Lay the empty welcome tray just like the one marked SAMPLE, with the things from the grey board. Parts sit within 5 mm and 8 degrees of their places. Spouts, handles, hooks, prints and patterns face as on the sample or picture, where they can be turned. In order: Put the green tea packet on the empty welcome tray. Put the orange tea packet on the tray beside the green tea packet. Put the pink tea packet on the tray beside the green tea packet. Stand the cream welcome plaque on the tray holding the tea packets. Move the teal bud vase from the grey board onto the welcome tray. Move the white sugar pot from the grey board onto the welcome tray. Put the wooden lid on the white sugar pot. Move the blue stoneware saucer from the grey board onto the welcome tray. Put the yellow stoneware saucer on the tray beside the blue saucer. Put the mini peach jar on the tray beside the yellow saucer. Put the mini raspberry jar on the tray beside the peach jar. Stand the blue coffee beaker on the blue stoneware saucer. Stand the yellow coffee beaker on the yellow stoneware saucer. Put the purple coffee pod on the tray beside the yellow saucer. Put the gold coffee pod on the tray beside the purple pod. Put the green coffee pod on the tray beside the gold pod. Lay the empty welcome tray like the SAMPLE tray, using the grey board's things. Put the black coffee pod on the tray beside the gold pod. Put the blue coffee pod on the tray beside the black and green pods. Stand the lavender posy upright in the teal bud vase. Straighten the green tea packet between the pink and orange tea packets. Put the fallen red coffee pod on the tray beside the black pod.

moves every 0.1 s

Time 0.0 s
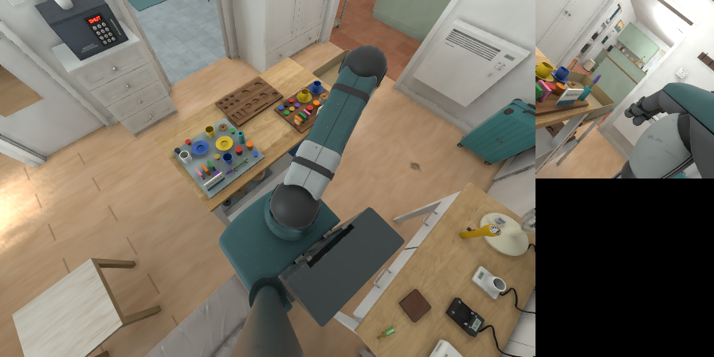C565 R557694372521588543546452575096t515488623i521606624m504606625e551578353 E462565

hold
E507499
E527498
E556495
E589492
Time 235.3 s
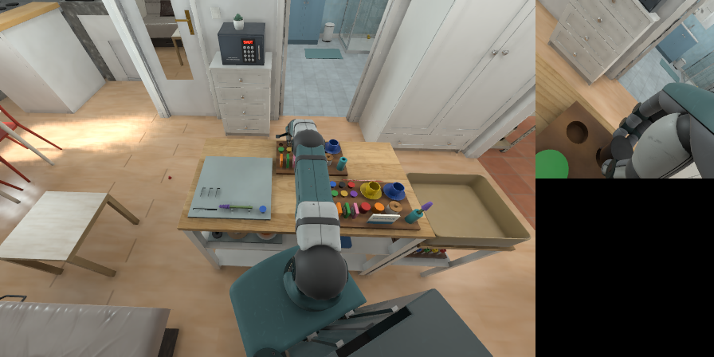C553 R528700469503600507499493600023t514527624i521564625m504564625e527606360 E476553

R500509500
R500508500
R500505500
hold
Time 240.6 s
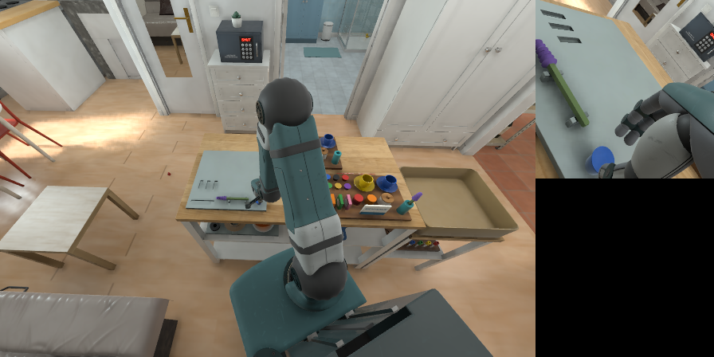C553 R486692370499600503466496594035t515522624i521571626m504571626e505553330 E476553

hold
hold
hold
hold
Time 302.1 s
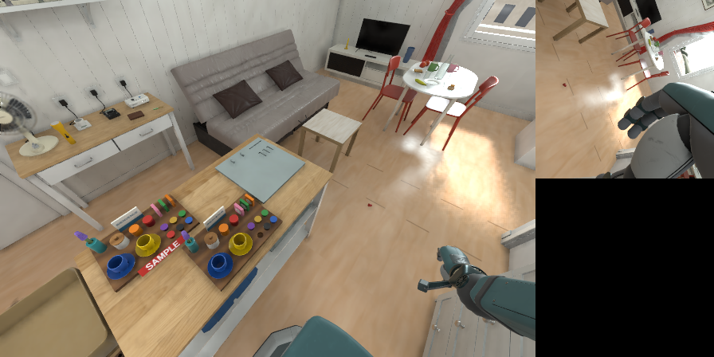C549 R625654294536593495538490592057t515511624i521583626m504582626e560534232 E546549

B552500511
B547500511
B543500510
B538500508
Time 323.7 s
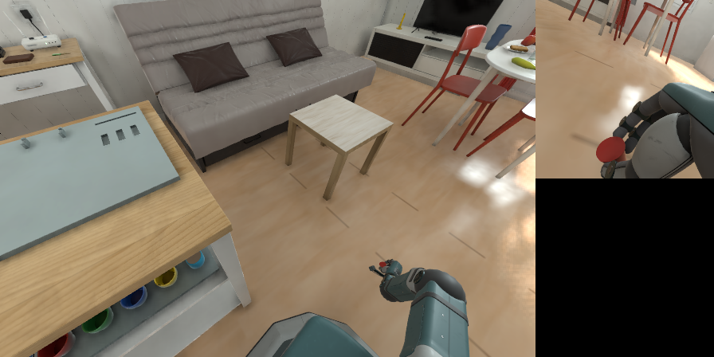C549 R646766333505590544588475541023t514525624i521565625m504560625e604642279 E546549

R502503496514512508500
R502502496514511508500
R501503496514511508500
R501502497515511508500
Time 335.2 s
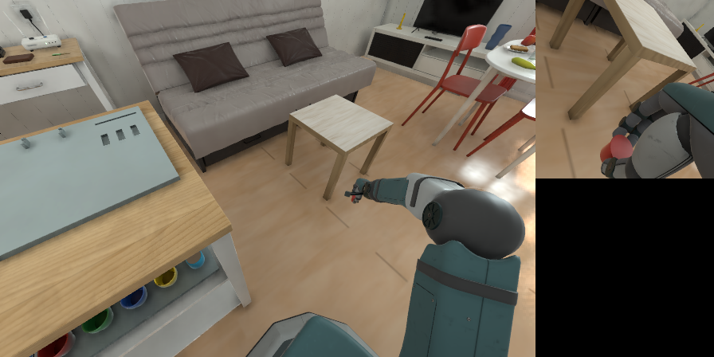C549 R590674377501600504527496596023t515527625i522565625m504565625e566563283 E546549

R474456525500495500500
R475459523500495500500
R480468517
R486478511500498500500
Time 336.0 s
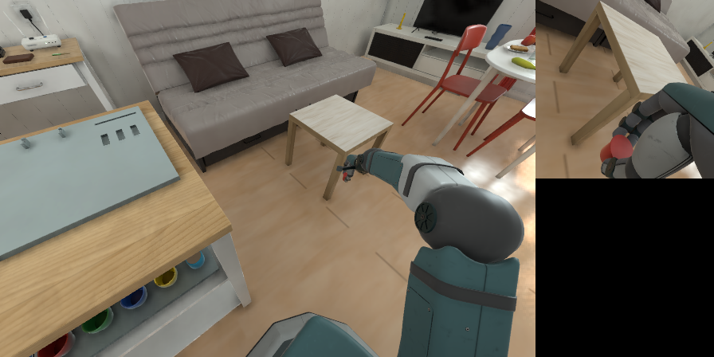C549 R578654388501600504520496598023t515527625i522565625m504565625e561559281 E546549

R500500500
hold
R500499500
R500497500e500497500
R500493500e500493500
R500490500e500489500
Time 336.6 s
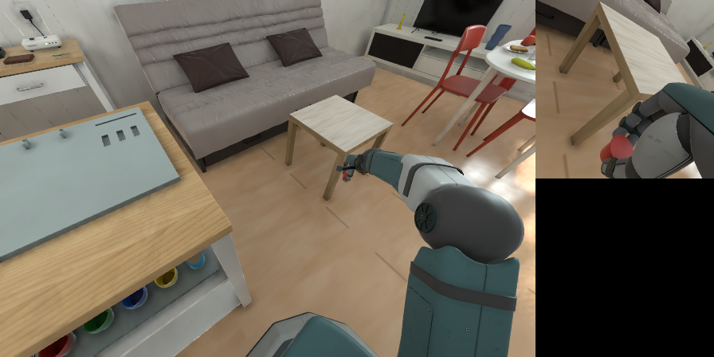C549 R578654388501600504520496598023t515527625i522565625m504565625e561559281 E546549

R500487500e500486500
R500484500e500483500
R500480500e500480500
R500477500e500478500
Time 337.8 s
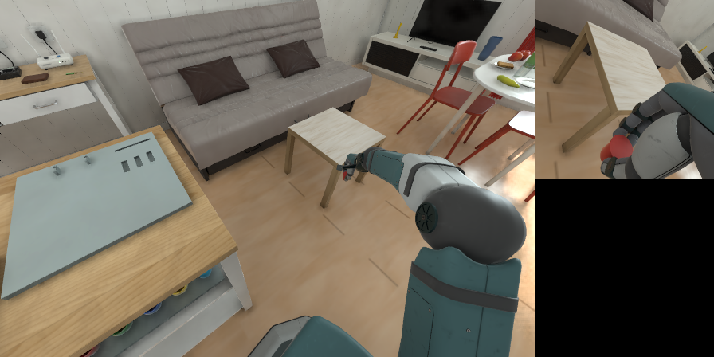C549 R578653388501600504520496598023t516528625i521565626m504565626e561559281 E546549

R501477500e500477500
R501478500e500477500
R500477499e500477500
R500477499e500477500
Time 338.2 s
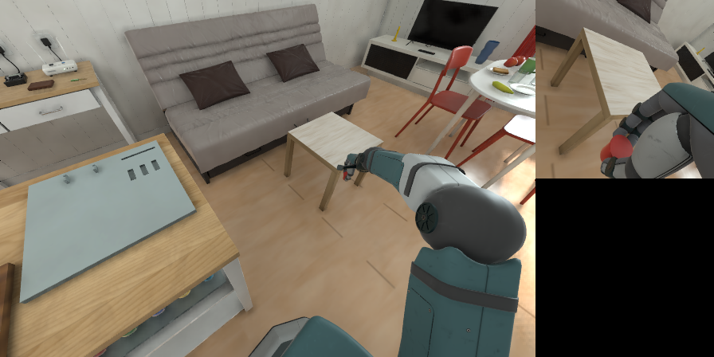C549 R579653388501600504520496598023t516528625i521565626m504565625e561558281 E546549

R500477500e500477500
R500478500e500477501
R500476500e500477500
R500477500e500478500
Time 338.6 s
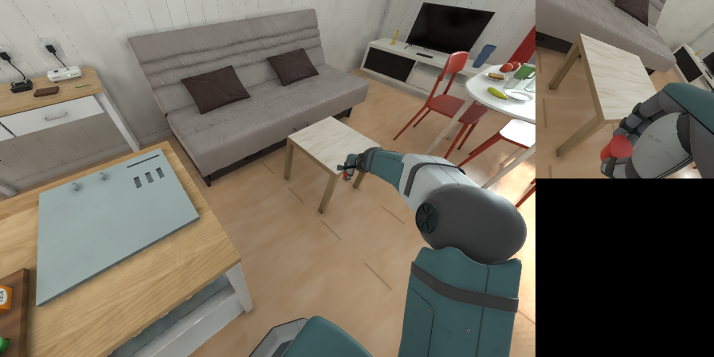C549 R578653388501600504520496598023t516528625i521565626m504565625e561558281 E546549

R500478500e500478500
R500477500e500477500
R500477500e500477500
R500476500e500477500
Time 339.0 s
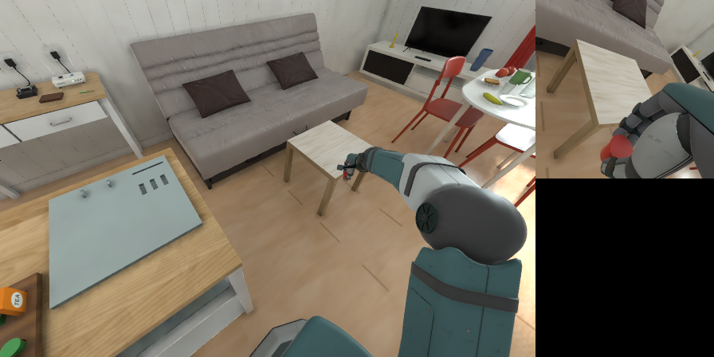C549 R578653388501600504520496598023t516528625i521565626m504565625e561559281 E546549

R500478500e500478500
R500479500e500478500
R500478500e500478500
R500477500e500477499
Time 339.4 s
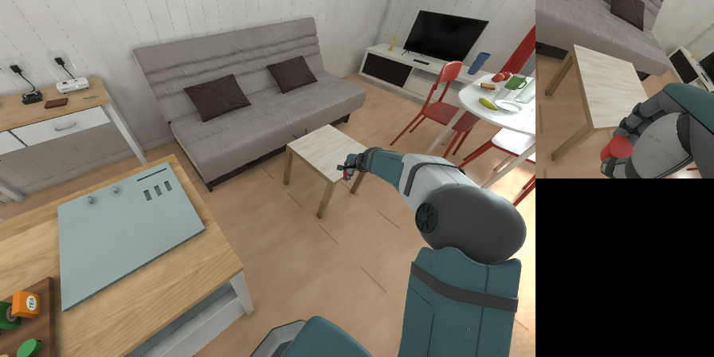C549 R578653388501600504520496598023t516528625i521565626m504565626e561559281 E546549

R500476500t499505499i500496499e500477499
R500478500e500478500
R500478500e500478500
R500479499e500478500
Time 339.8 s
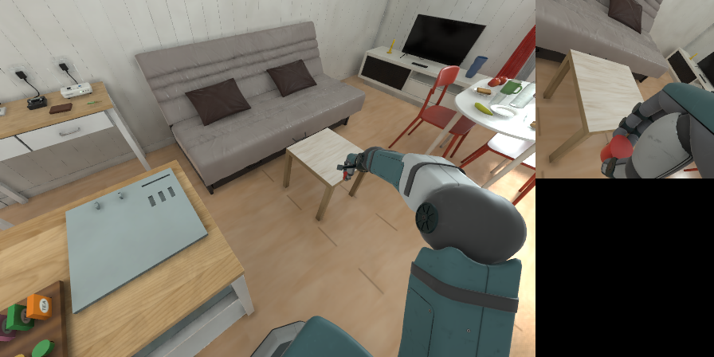C549 R578653388501600504520496598022t515528625i521565626m504565626e561559281 E546549

R500477499e500477500
R500477500e500477500
R500477500e500477500
R500478500e500478500
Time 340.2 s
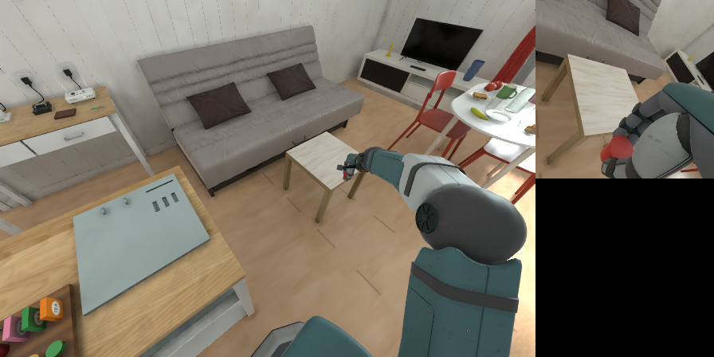C549 R578653388501600504520496598022t515528625i521565626m504565626e561559281 E546549

R500477500e500478500
R500478500e500478500
R500478500e500478500
R500480500e500479501
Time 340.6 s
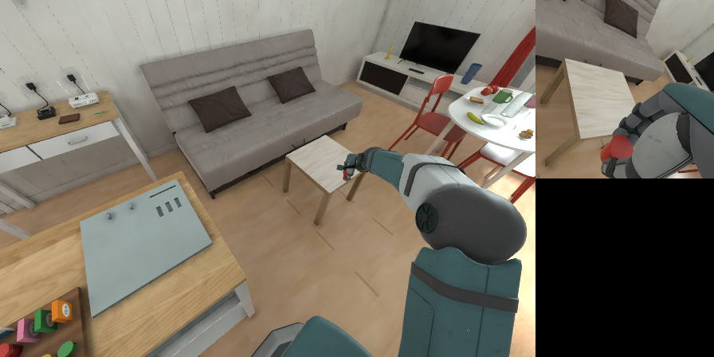C549 R578653388501600504520496598022t515528625i521565626m504565626e561559281 E546549

R500482500e500479501
R500485500e501482502
R500488500e500486501
R500492500e500492500
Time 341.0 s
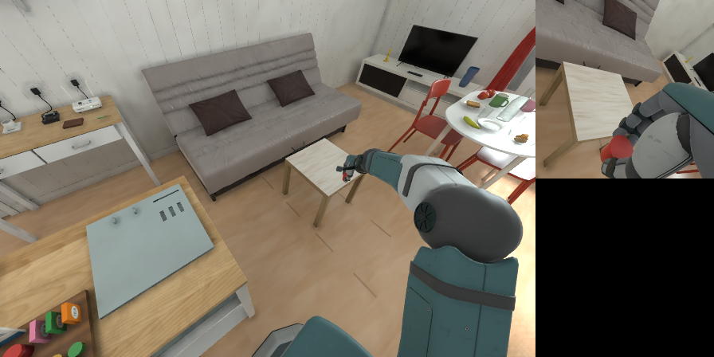C549 R578655388501600504520496598022t515528625i521565626m504565626e561560282 E546549

hold
hold
hold
B501500502
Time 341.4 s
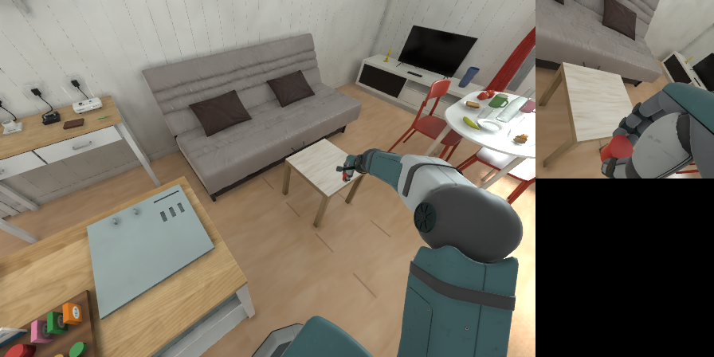C549 R578655388501600504520496598022t515528625i521565626m504565626e561560282 E546549

B501500506
R501499500 B500500513
B499500521
R499499499 B500500528
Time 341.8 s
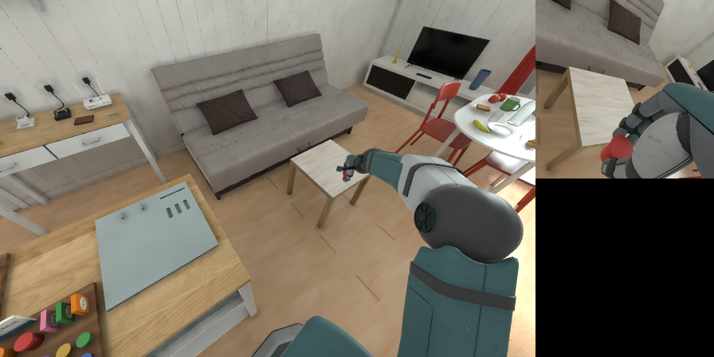C549 R578655388501600504520496598022t515528625i521565626m504565626e561560282 E546549

R499499500 B500500534
B500500539
R499499500 B500500545
B500500552
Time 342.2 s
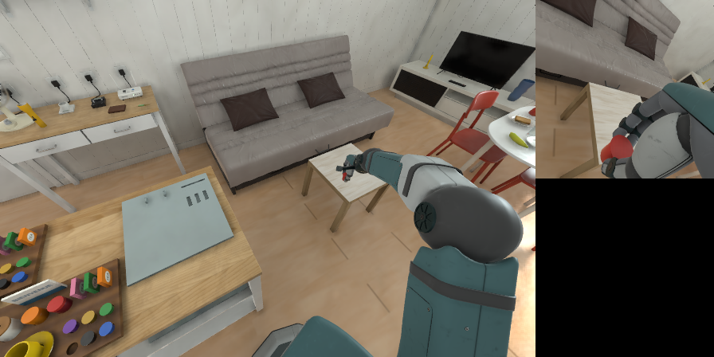C549 R578654388501600504520496598022t515528625i521565626m504565626e562560281 E546549

B500500558
B500500562
Rt501505499 B500500567
R500500500 B500500572
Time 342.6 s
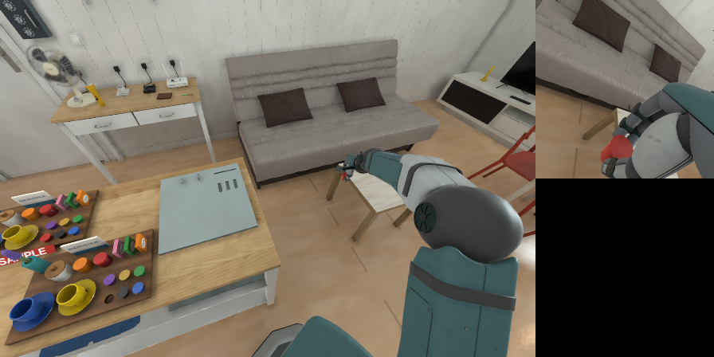C549 R578654388501600504520496598023t515528625i521565626m504565626e562559281 E546549

R499500500 B500500575
B500500579
B500500582
B500500585
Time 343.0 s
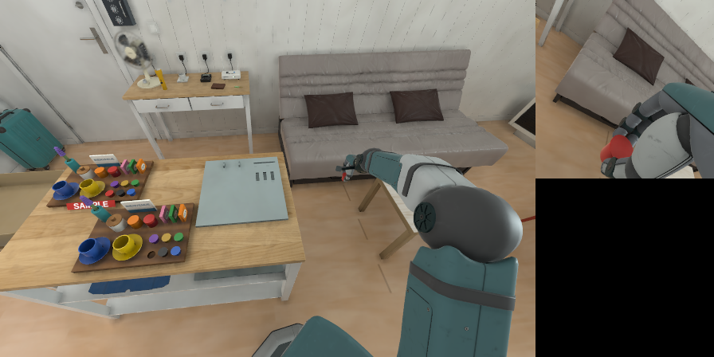C549 R578655388501600504520496598023t516527625i521565626m504565626e563560281 E546549

B500500587
R499499500 B500500589
B500500590
B500500591
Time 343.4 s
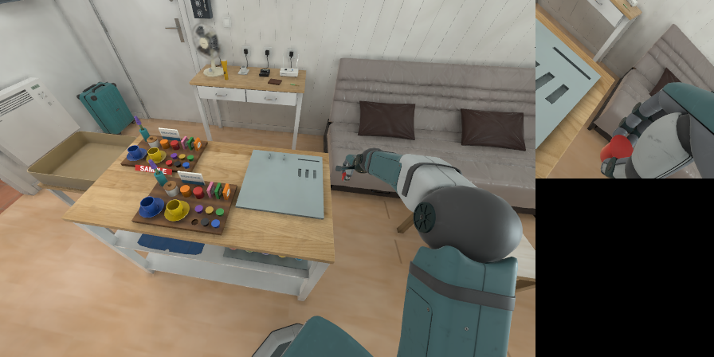C549 R578654388501600504520496598023t516527625i521565626m504565626e563559281 E546549

R500500500500500500500 B500500591
B500500591
B500500589
B500500589
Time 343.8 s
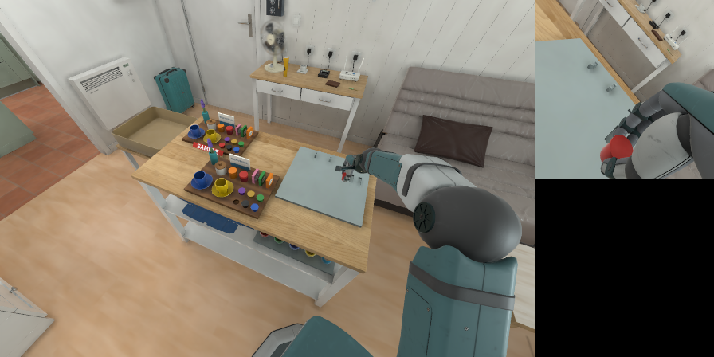C549 R578655388501600504520496598023t516527625i521565626m504565626e563560281 E546549

B500500587
B500500584
B500500581
B500500577
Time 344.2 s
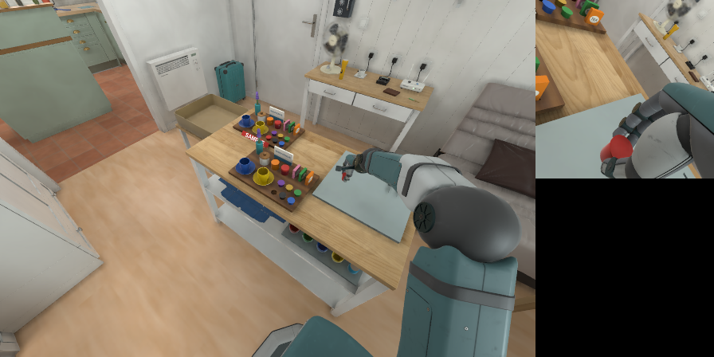C549 R578655388501600504520496598023t516527625i521565626m504565626e562560281 E546549

B500500574
R500499499 B500500569
R501499499 B500500565
B500500560
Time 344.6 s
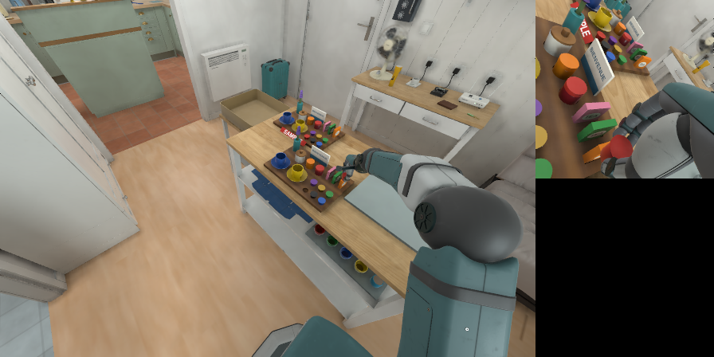C549 R578654388501600504520496598023t516527625i521565626m504565626e562559281 E546549

B500500555
B500500549
R500500500 B500500543
B500500537
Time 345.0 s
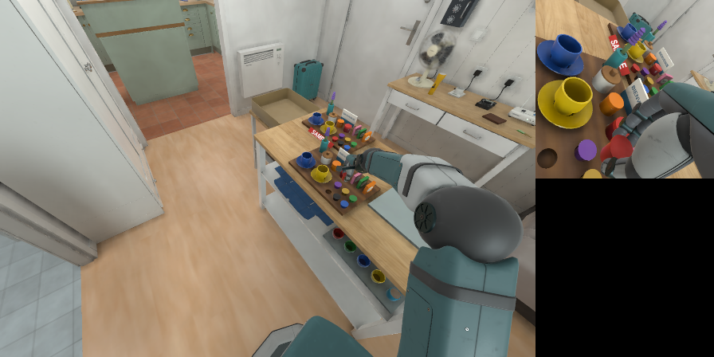C549 R578654388501600504520496598023t516527625i521565626m504565626e562559281 E546549

R501500500 B500500530
B500500523
B500500517
R501500499 B500500510
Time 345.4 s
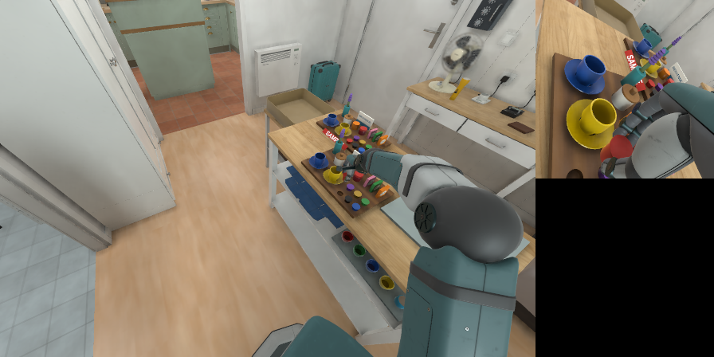C549 R578654388501600504520496598023t516527625i521565626m504565626e561560281 E546549

hold
hold
hold
hold
R500496500
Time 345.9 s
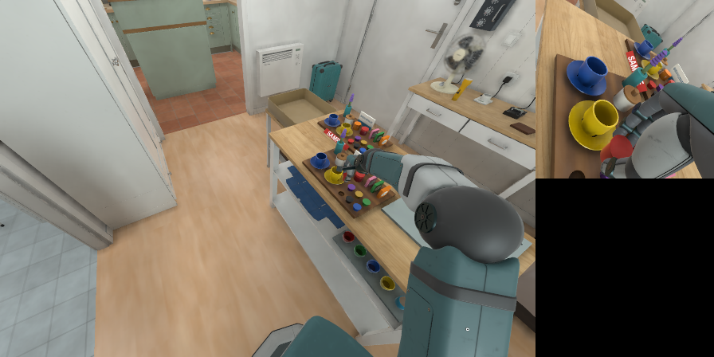C549 R578654388501600504520496598023t516527625i521565626m504565626e561559281 E546549

R501495499
R501506498
R502524497501499499500
R502541497501499498500
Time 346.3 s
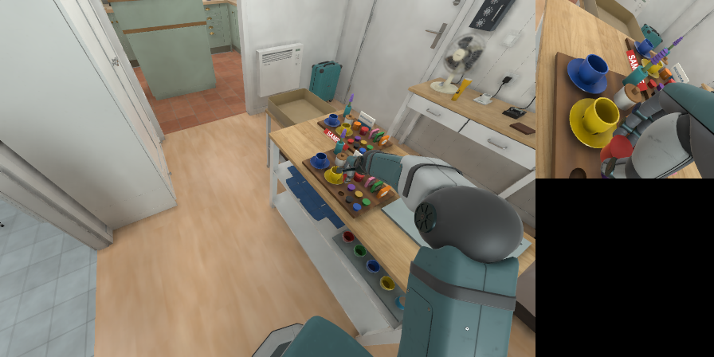C549 R579657387501600504520496598023t516527625i521565626m504565626e561560282 E546549

R503547496501499498500
R502540496501499498500
R502527497
R501514498
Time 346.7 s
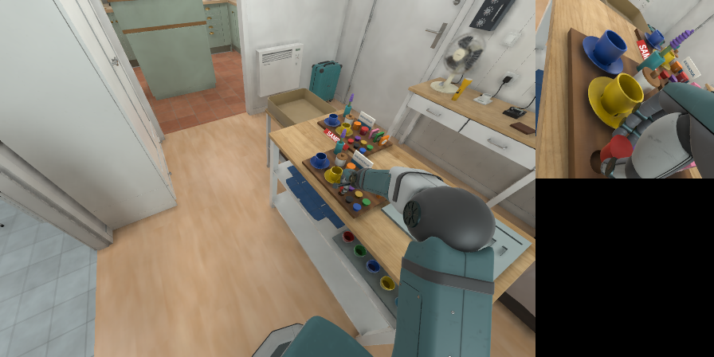C549 R580673386504600506518494598023t516527625i521565626m504565626e562566287 E546549

R500505499
hold
hold
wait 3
R500499499
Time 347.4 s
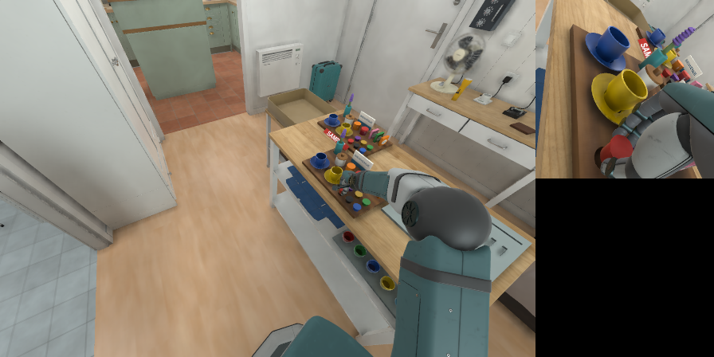C549 R580674386504600506518494598023t516527625i521565626m504565626e562567287 E546549

hold
hold
hold
R500505500
R500509500501500499500
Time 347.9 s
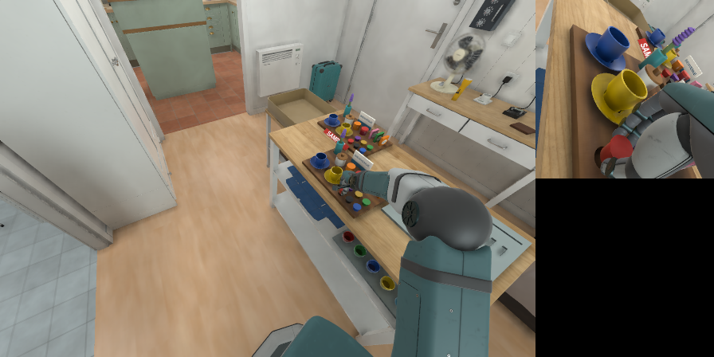C549 R580675385504600506518494598023t516527625i521565626m504565626e563567287 E546549

R500511500
R500510500t499505499
R500506500500500500500
hold
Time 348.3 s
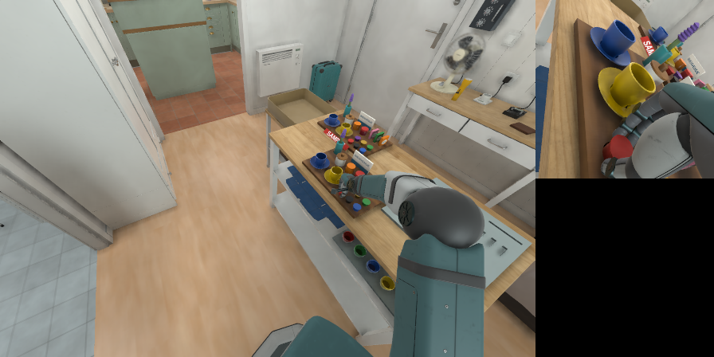C549 R580679385504600507517493598023t515527625i521565626m504565626e563569289 E546549

hold
Rt500504499i500497499m500499500
Rt500501500i500499500
Rt500499500i500501500m500501500
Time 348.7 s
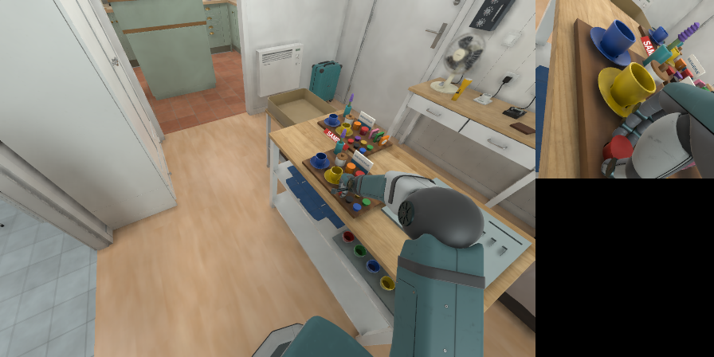C549 R580679386504600507517493598023t515527625i521565626m504565626e563569289 E546549

Rt500497500i500503500m500503500
Rt500495500i500505500m500505500
Rt500493500i500507500m500506500
Ri500505500
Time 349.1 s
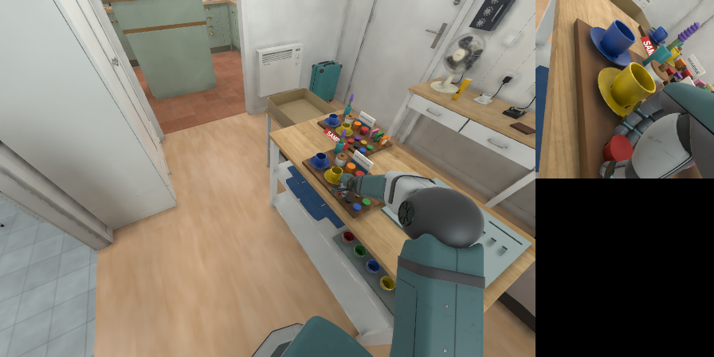C549 R580679386504600507517493598032t515523625i521570626m504570626e563569289 E546549

Rt501495499i500502499m500502499
hold
hold
R500499500t500502500
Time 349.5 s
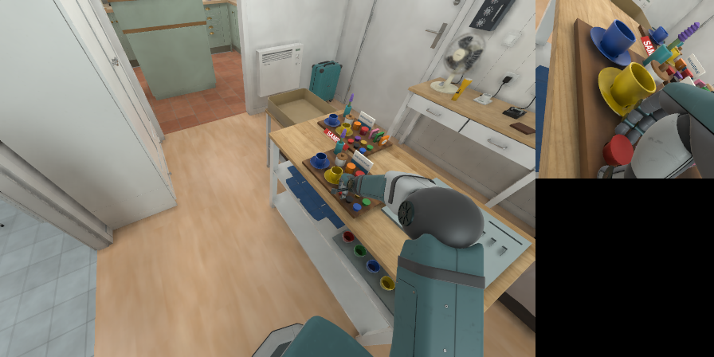C549 R580679385504600507517493598038t515519624i521572625m504572625e563569289 E546549

R500492500
R500483500
R500473499t500502500
R501466498
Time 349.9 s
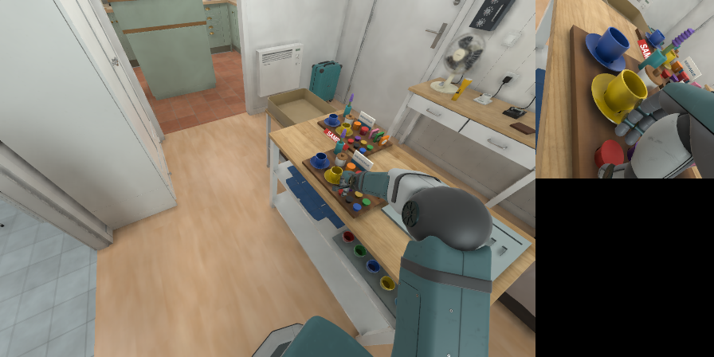C549 R580673385504600507517493598036t516521624i521572625m504572625e562566286 E546549

R504458493500501500500
R508452485500502500500t500493500i500507500m500507500
R513452473500503500500t499481500i500519500m500519500
R518457465499504500500t500478500i500521500m500521500
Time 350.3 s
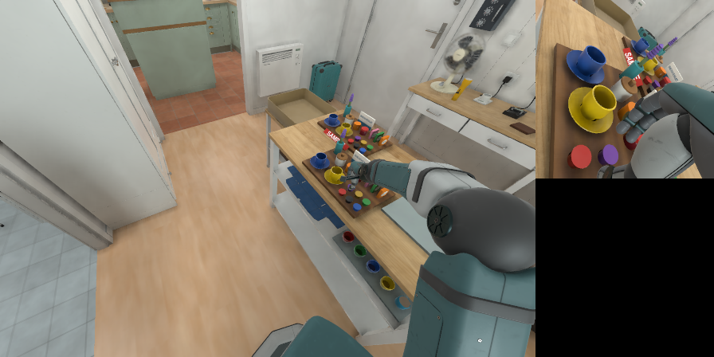C549 R583655380504600507520492598049t515515624i521579625m504579625e562554276 E546549

R521461460499505500500t500484500
R522463459499506500500
R522463458500506500500
R522463458500507500500
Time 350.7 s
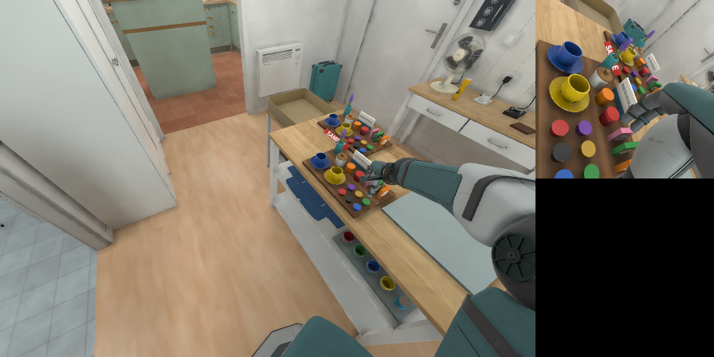C549 R591639363505600507527492596079t515500624i521594625m504594625e561543259 E546549

R521465459499507500500
R521467462499506500500
R517475470499505500500
R512483479499504500500
